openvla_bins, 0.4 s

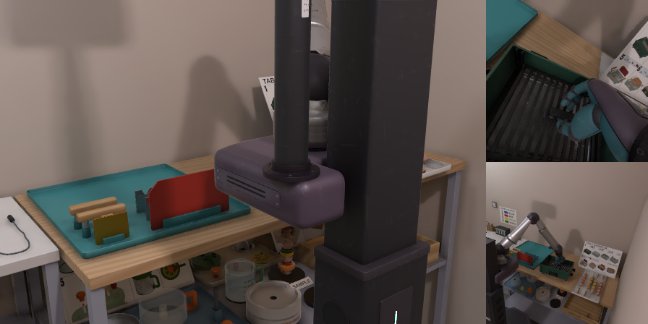R 153 -42 1526, -1 100 9, -48 -8 87, 26, tips 15 27 124, 23 67 125, 6 67 125, -10 40 66, -21 39 59. Base. Camera 520, -1 -96 -29

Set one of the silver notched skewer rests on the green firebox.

82 104 100 125 122 145 43 128 133 127 128 125 128 128 123 127 128 128 128 128 128 128 128 128 128
